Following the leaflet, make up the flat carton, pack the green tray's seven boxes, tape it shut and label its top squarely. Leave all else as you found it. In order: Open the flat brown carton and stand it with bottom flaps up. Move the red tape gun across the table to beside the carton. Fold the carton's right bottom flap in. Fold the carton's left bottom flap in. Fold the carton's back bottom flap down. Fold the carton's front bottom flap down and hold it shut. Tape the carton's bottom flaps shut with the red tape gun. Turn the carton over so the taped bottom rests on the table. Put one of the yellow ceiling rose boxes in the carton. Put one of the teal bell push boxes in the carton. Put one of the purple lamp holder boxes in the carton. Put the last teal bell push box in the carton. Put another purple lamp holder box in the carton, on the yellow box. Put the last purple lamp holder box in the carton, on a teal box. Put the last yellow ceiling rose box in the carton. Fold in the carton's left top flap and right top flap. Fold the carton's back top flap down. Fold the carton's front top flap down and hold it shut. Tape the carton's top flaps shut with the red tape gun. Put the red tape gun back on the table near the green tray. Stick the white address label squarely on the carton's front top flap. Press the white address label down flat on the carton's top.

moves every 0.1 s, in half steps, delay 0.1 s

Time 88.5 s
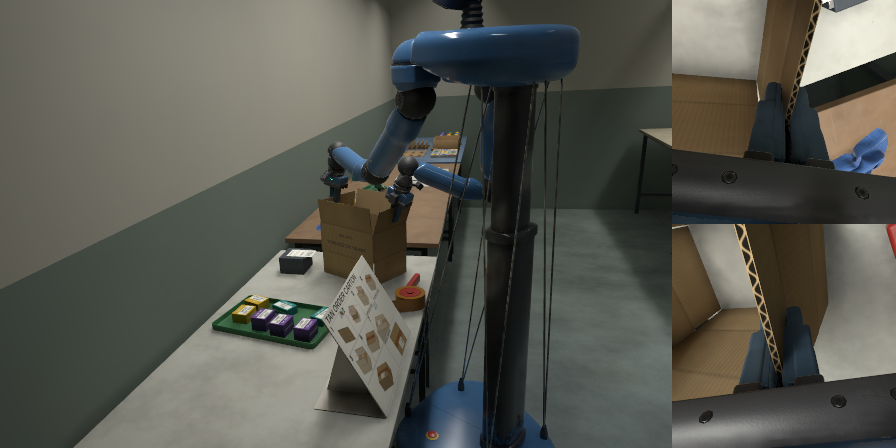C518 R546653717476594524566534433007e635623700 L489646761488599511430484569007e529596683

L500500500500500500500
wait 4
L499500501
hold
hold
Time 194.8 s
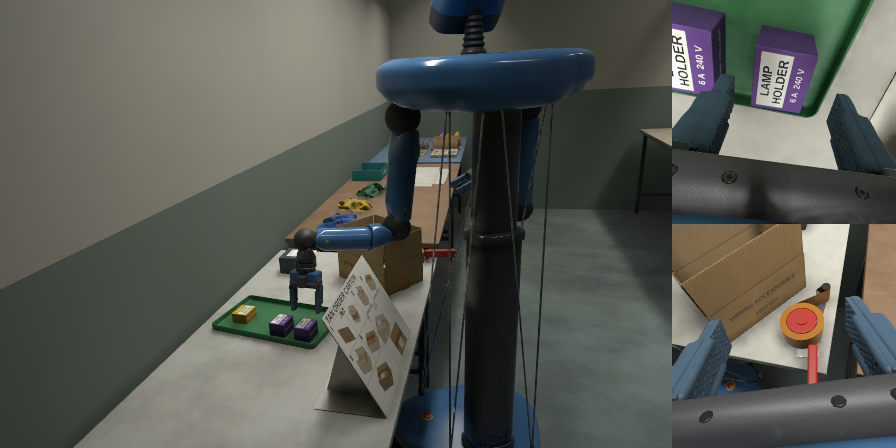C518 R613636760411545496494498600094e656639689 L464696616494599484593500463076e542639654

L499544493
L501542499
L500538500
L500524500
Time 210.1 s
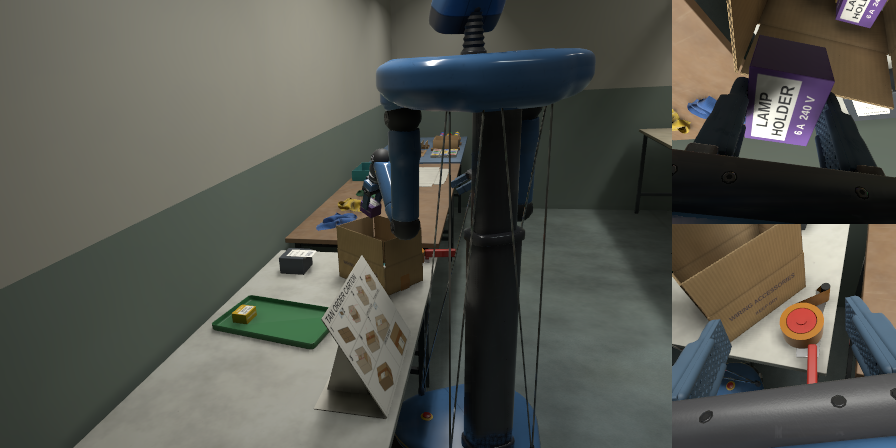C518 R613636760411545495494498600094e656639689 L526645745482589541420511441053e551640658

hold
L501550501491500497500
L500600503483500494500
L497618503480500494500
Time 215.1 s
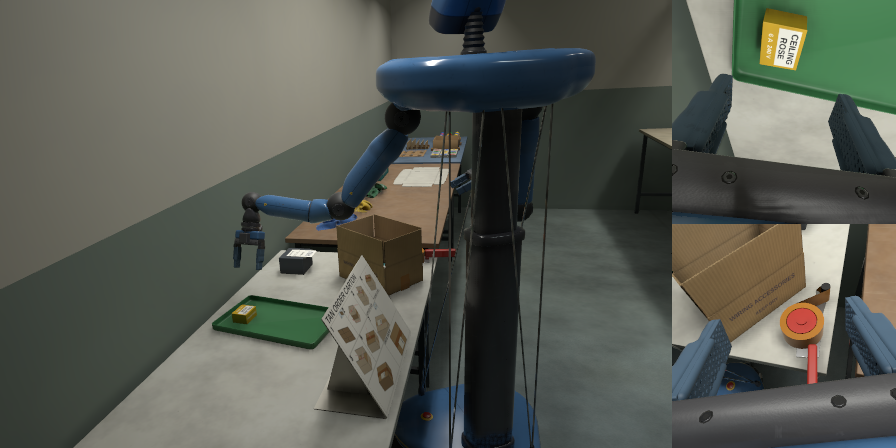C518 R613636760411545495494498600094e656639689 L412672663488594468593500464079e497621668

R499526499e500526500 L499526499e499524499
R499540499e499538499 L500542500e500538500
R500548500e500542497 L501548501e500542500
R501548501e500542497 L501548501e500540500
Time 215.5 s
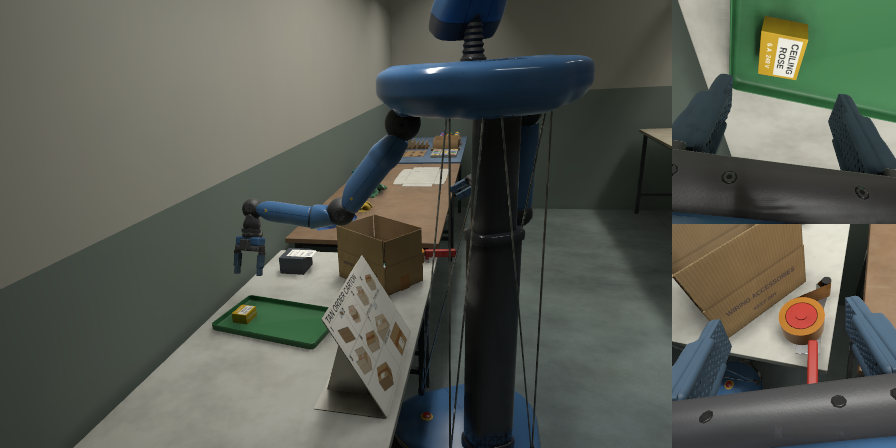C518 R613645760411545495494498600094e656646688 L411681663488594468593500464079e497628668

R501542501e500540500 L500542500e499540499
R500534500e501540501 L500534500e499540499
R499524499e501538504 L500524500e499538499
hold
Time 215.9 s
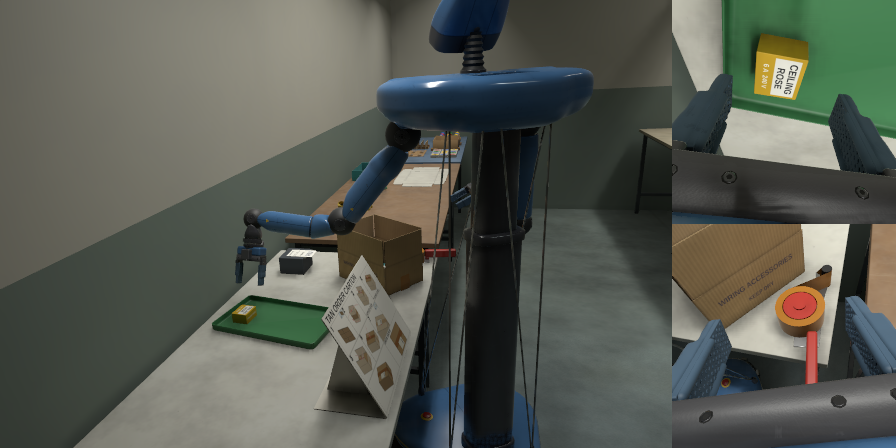C518 R613653760411545496494498600094e656655689 L411689663488594468593500464079e497637668

hold
hold
hold
hold
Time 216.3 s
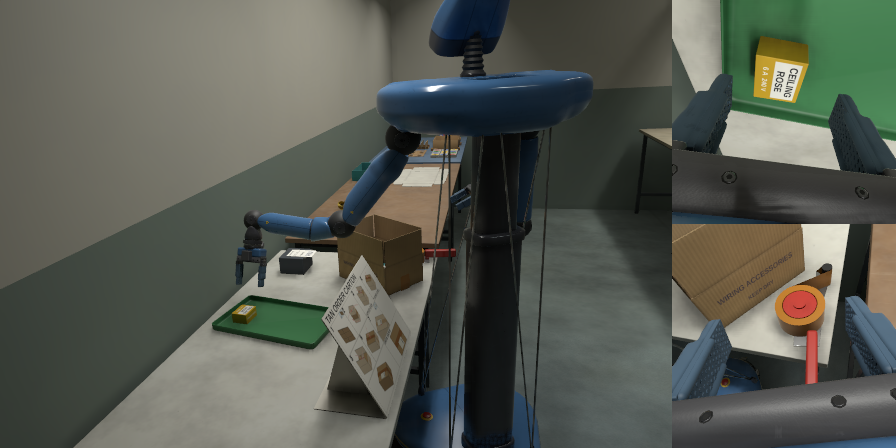C518 R613653760411545496494498600094e656656689 L411689663488594468593500464079e497638668

L489522472
L476542445501500499500
L476548439
L479548451
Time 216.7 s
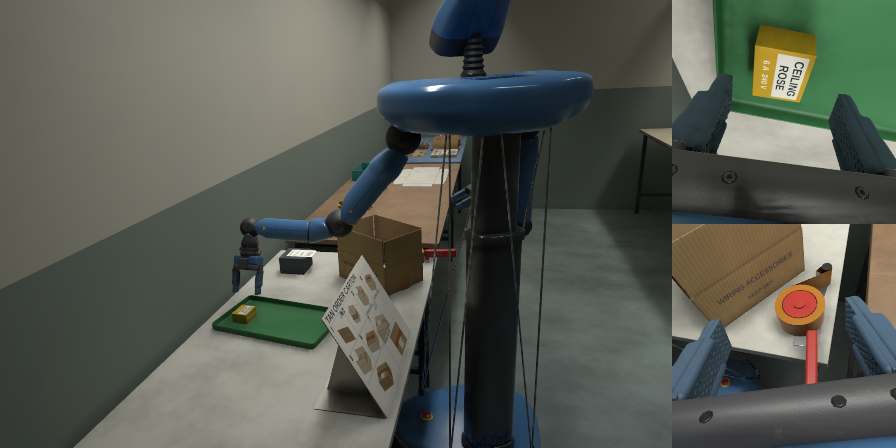C518 R613653760411545495494498600094e656656689 L407696654489594468593499465079e494635664

L489548469
L496546487
L499546496
R501500501 L499542499
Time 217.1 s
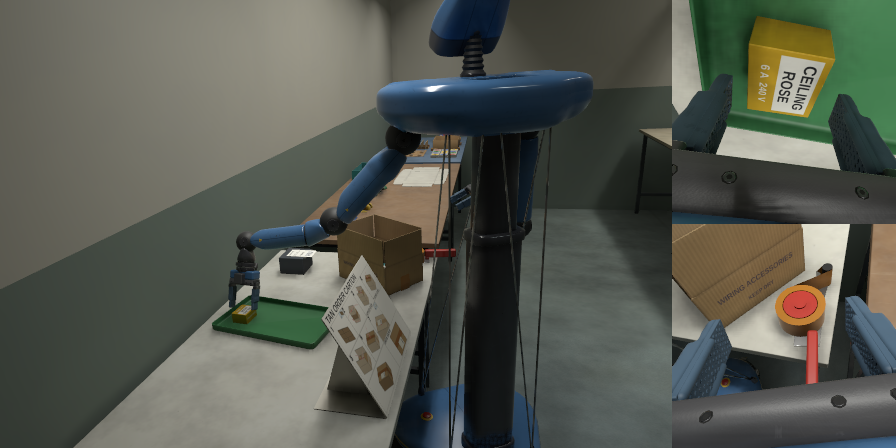C518 R613653760411545496494498600094e656656689 L406707650488594468593499464079e490632662

L500526500501498501500
L500508500
L500500500500500500500
L501498501500500500474
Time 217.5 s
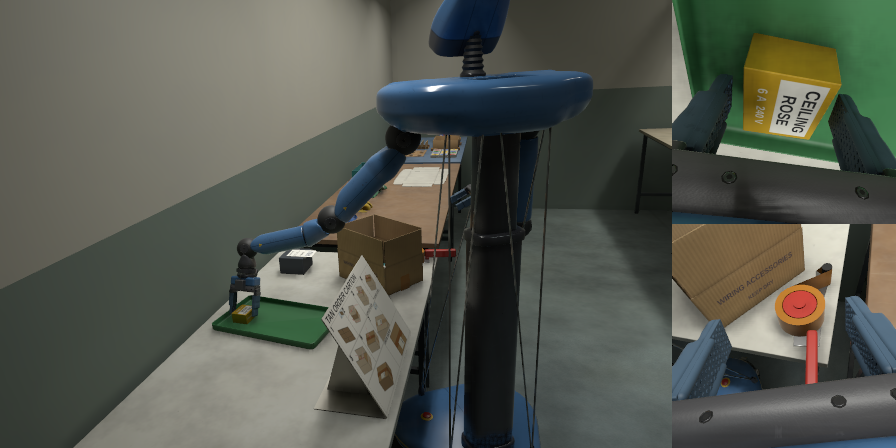C518 R613653760411545496494498600094e656656689 L406710649488594468594500465079e489631662

hold
L500500500
hold
hold
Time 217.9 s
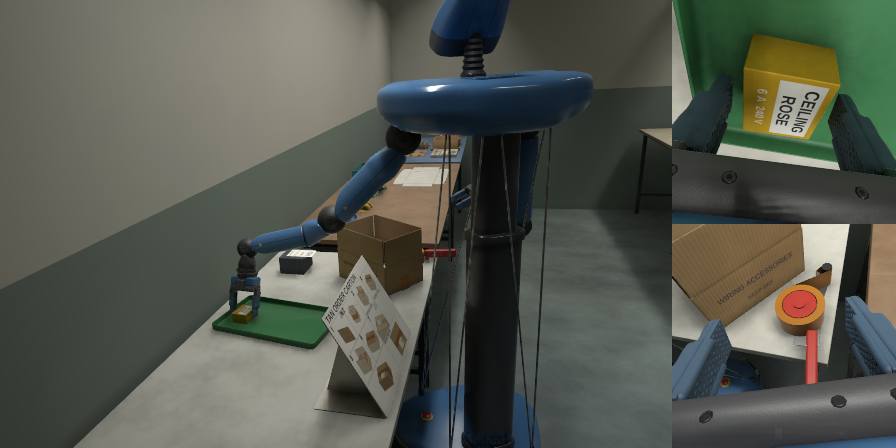C518 R613653760411545495494498600094e656656689 L406710650488594468594500465064e489631662

hold
hold
hold
L501460501
L503420506500504500500
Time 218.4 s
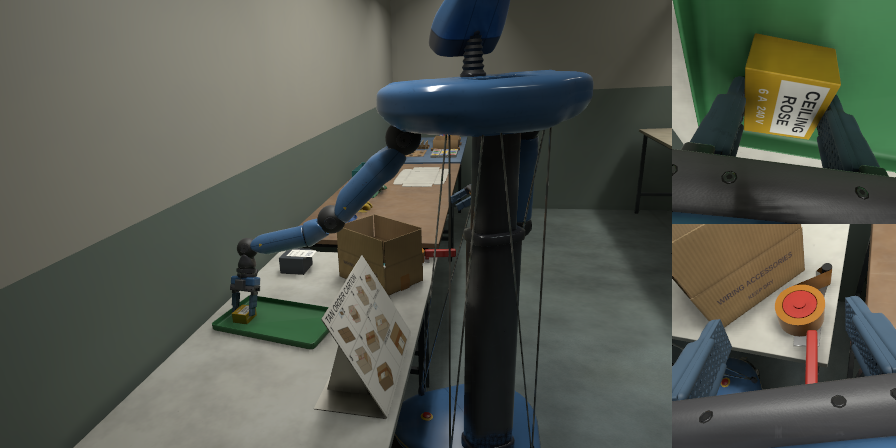C518 R613653760411545496494498600094e656656689 L406707650488594468594500465056e490632662

L511414528499512499500
L522426555499520496500
L532440588497530494500
L539450609496538493500
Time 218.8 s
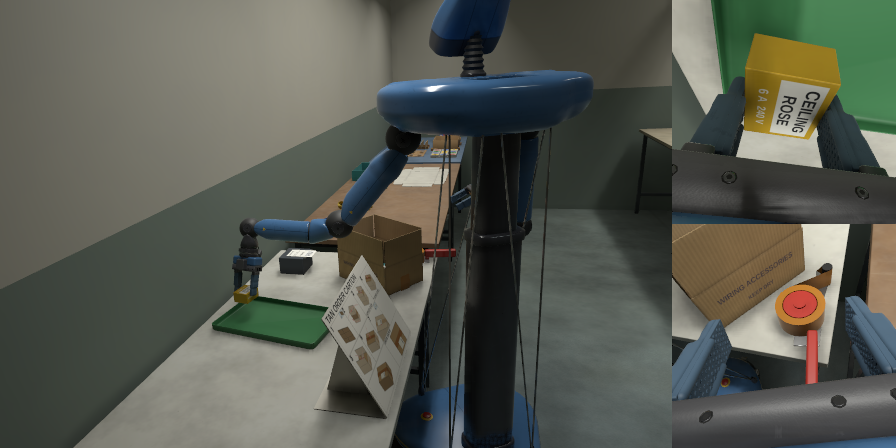C518 R613653760411545496494498600094e656656689 L410691661485594470588498452056e497638666

L544454617496540490500
L546454616496540487500
L549456616497542489500
L552458616497542492500
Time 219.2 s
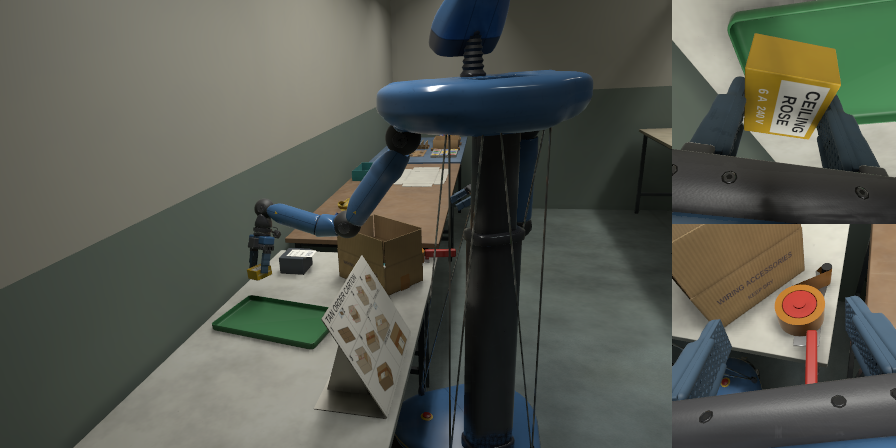C518 R613653760411545495494498600094e656656689 L420681686483594472569490428056e503640676

L556460614499544493500
L557462616501544496500
L560466616503544500500
L564466614504546501500
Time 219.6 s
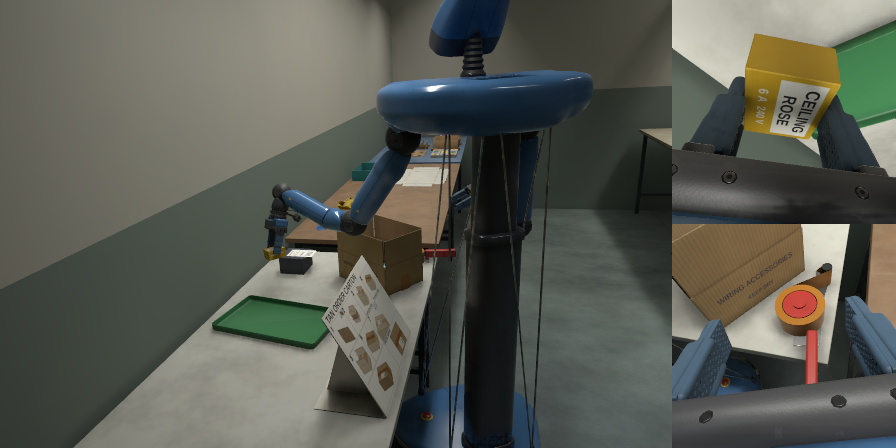C518 R613653760411545496494498600094e656656689 L432672711477595478541489409056e510642684

L564464611504546501500
L564460609503546503500
L566456607501546504500
L564454606503546506500
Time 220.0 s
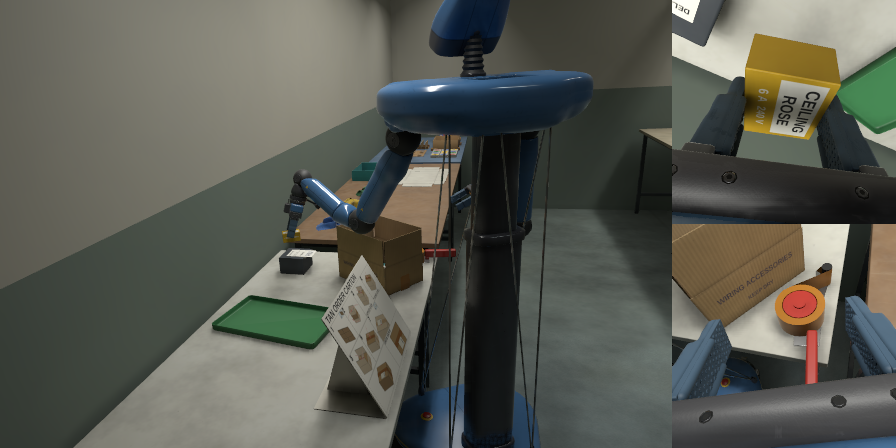C518 R613653760411545496494498600094e656656689 L447664735469594490507491401056e517642691

L566448601504546507500
L570444594504548510500
L578444586504550513500
L588448573506548514500
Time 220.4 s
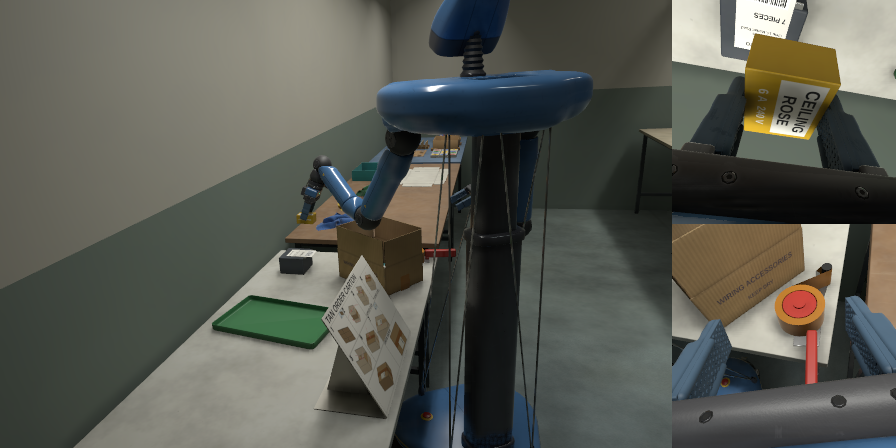C518 R613653760411545495494498600094e656656689 L462652756460592505471493404056e523642698

L602458550509548514500
L612470523510546513500
L607484491510540510500
L596494466511532506500
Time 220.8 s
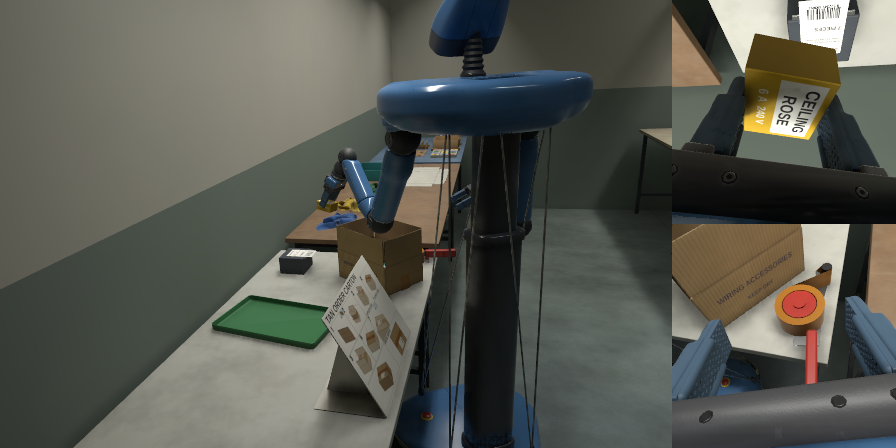C518 R613653760411545495494498600094e656656689 L486645762457586526441495419056e535648693

L586504447514526503500
R497500500 L496500501500500500500
hold
hold
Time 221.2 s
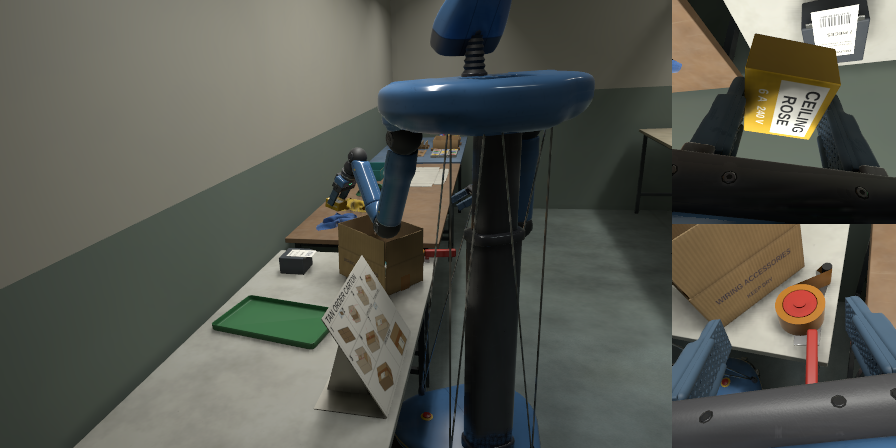C518 R613653760411545496494498600094e656656689 L490644761457585530438496422056e537649690

L499502496
hold
L499498499
L497492500
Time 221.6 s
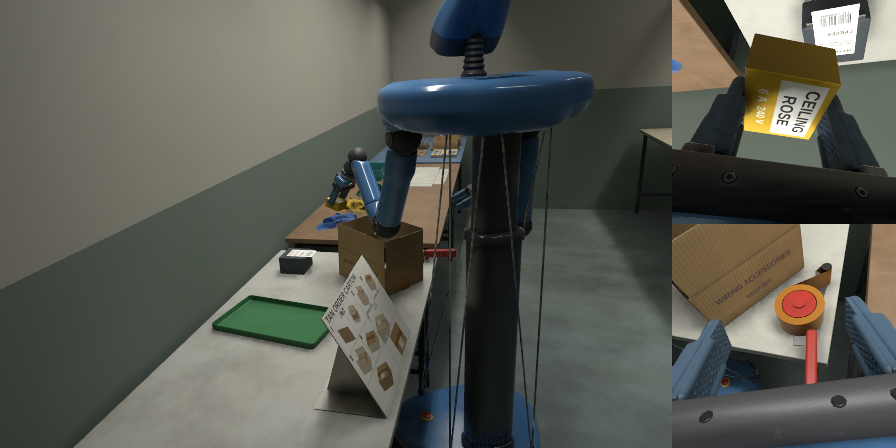C518 R614653760411545496494498600094e656656689 L490643761457585530438496422056e537649690

R497498500 L497488500
L499486499500500500500
L500488497
hold
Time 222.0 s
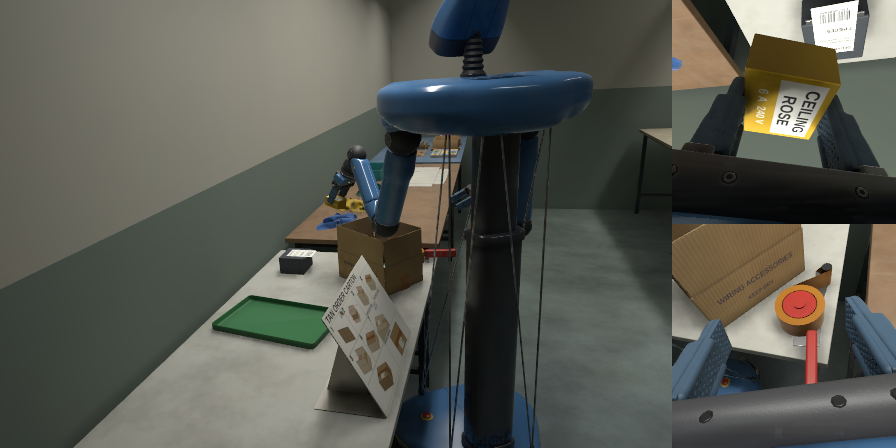C518 R613652760411545495494498600094e656656689 L490641761457585530438496422056e537648692

hold
L499502501
L499500501
R500492500e500492500 L500492500e500492500
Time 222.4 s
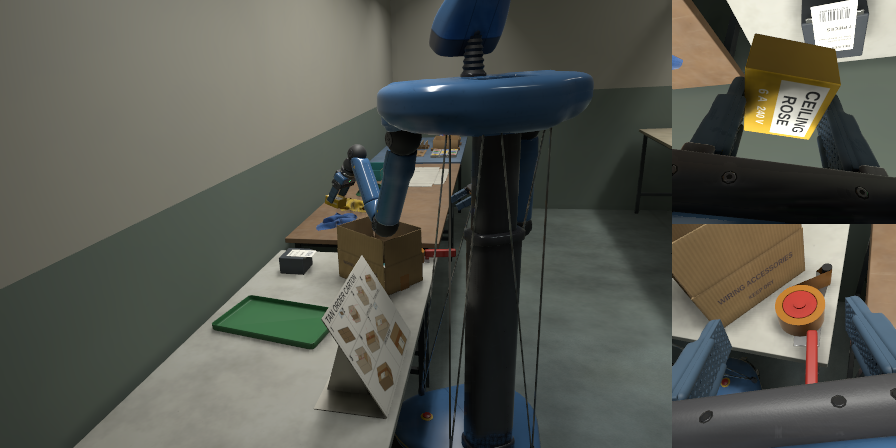C518 R613652760411545496494498600094e656656689 L490641761457585530438496422056e536648692

R500478500e500478500 L500478500e500478500
R500462500e500464500 L500462500e499464501
R499452499e500458503 L500450500e499456504
R500450497e500458503 L501448499e497454506
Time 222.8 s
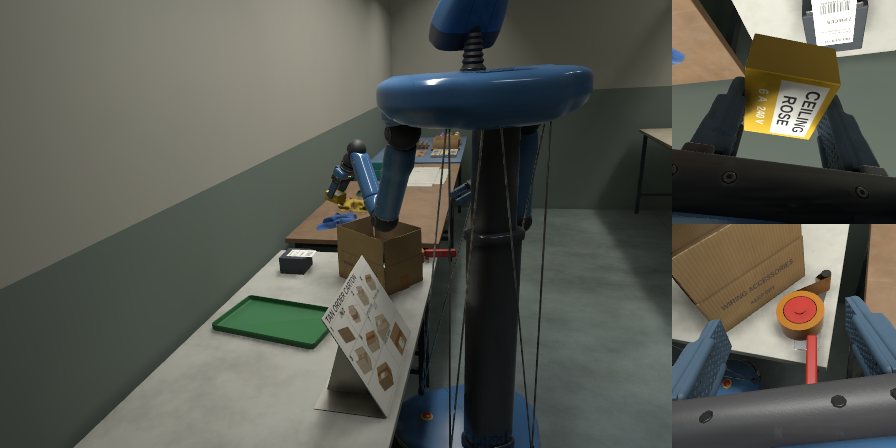C518 R613645760411545496494498600094e656649689 L490633761457585530438496422056e536641693

R501456499e501458501 L501454499e499458501
R501460501e500460500 L500462500e500460497
R499470501e500460497 L500470500e503464491
R500486500e500474494 Le503478491
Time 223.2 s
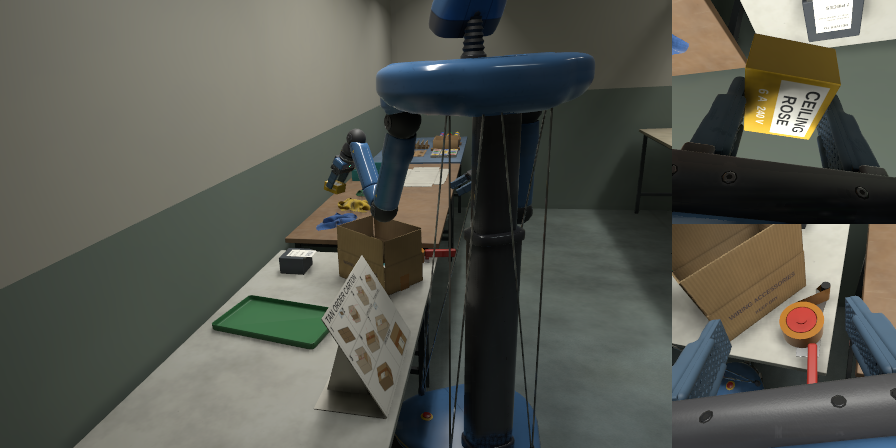C518 R613636760411545496494498600094e656640689 L490624761457585530438496422056e536632693

hold
L499500499
hold
hold
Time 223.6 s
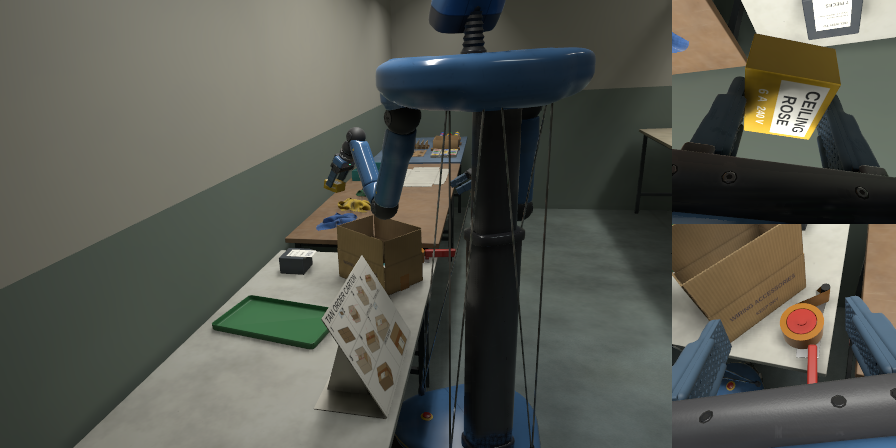C518 R613636760411545496494498600094e656639689 L489624761457585530438496422056e536631692

L531526472500508497500
L562554440500514494500
R500498497 L575562425499516493500
L576558423497516492500
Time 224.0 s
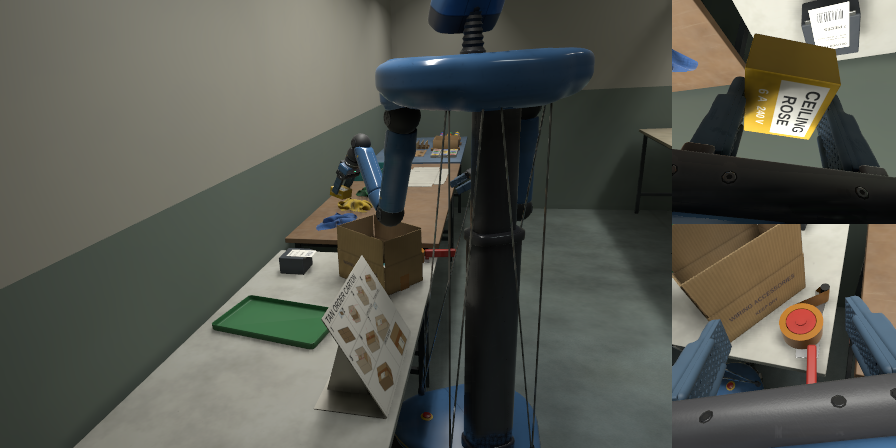C518 R613636760411545495494498600094e656639689 L500633751463587533431498427056e543637677

L576556423493516490500
L575556425491516489500
L572552427490516487500
L565544435490514487500
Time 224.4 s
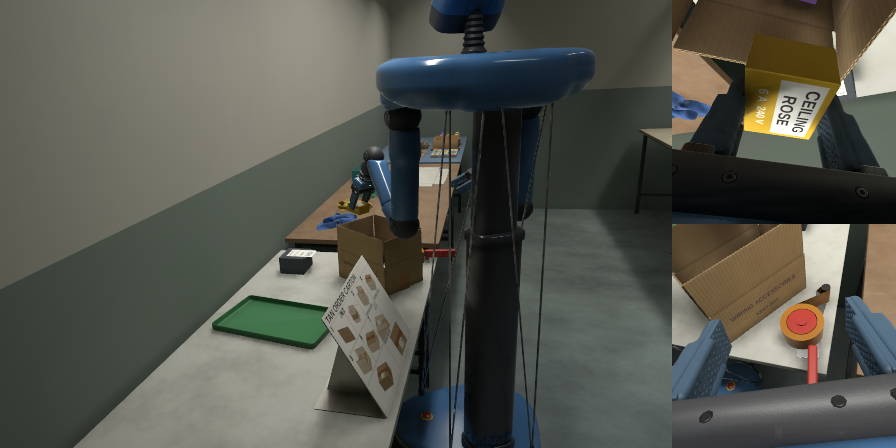C518 R613636760411545495494498600094e656639689 L516645734473591532423500436056e552639654

L539526460494508492500
L514508486
L501500499499500499500
hold
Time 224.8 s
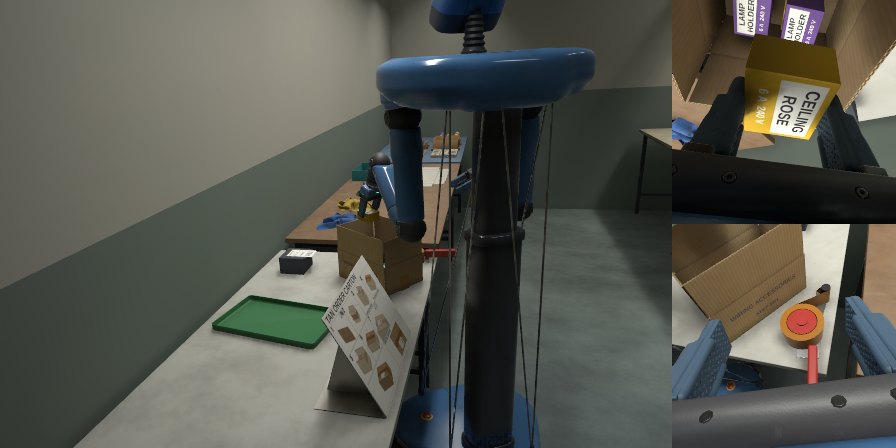C518 R613636760411545496494498600094e656639689 L522649729478593530421501439056e554638647

L499502501
L501510490496500499500
L506524475
L512544450496500499500
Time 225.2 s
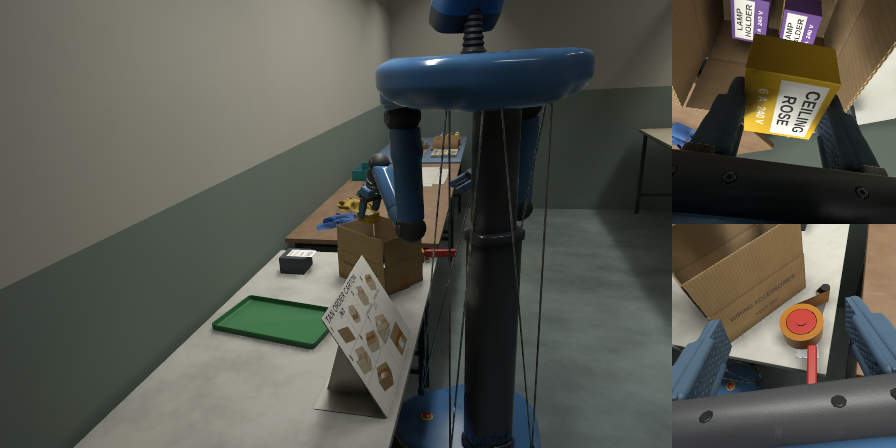C518 R613636760411545495494498600094e656639689 L522651726479594528421500439056e555638645

L518564436
L511584458
L501600484
L496608501
